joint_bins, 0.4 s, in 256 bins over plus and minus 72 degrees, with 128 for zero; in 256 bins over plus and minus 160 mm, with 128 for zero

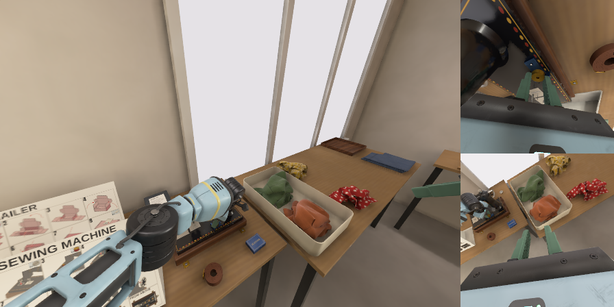R joints 132 96 -89 128 -86 78 22, 376 -409 1249, 66 17 -73, 24 -97 -1, 30. L joints 86 -10 -100 29 -108 85 -58, 585 74 890, 7 36 -93, -98 19 0, 24. Torso joints 508. Base. Camera 117 2 1463, 89 2 -45, 2 -100 0

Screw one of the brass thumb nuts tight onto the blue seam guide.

128 128 128 128 128 128 128 69 129 134 126 142 126 126 125 42 128 128 128 128
